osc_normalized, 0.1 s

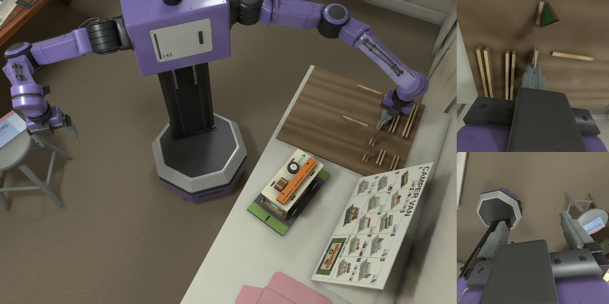R 330 -460 231, 0 0 -100, 0 -100 0, 94. L 468 654 69, -8 -8 -99, -68 -72 11, 0. Base. Camera 1124 -91 1298, -48 11 -87, 27 96 -3

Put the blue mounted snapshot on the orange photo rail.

[0.000, 0.000, 0.000, 0.000, 0.000, 0.000, -1.00, 0.005, 0.001, 0.061, 0.000, 0.000, 0.000, 1.00, 0.000, 0.000, 0.000]
